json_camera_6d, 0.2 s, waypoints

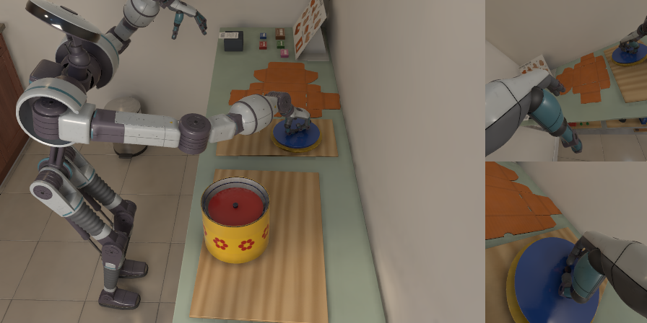R 249 -132 2165, 3 75 66, 90 -31 30, 11, tips 24 36 133, 26 80 134, 9 54 93. L -248 -595 2203, 2 75 66, -95 23 -23, 119, tips 21 14 152, 30 -130 154, 6 -130 154. Base. Camera 1373, -2 -75 -66
{"right": {"position": [0.249, -0.132, 2.165], "rotation": [-0.430, -0.591, 0.682, 0.902, -0.305, 0.304], "gripper": 0.011, "thumb": [0.024, 0.036, 0.133], "index": [0.026, 0.080, 0.134], "middle": [0.009, 0.054, 0.093]}, "left": {"position": [-0.248, -0.595, 2.203], "rotation": [0.326, 0.622, -0.712, -0.945, 0.232, -0.230], "gripper": 0.119, "thumb": [0.021, 0.014, 0.152], "index": [0.030, -0.130, 0.154], "middle": [0.006, -0.130, 0.154]}, "base": [0.000, 0.000, 0.000]}

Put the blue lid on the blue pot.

{"right": {"position": [0.249, -0.131, 2.166], "rotation": [-0.428, -0.598, 0.677, 0.903, -0.304, 0.303], "gripper": 0.009, "thumb": [0.024, 0.039, 0.133], "index": [0.026, 0.078, 0.135], "middle": [0.009, 0.054, 0.093]}, "left": {"position": [-0.248, -0.595, 2.204], "rotation": [0.316, 0.623, -0.716, -0.948, 0.228, -0.221], "gripper": 0.119, "thumb": [0.021, 0.014, 0.152], "index": [0.030, -0.130, 0.154], "middle": [0.006, -0.130, 0.154]}, "base": [0.000, 0.000, 0.000]}
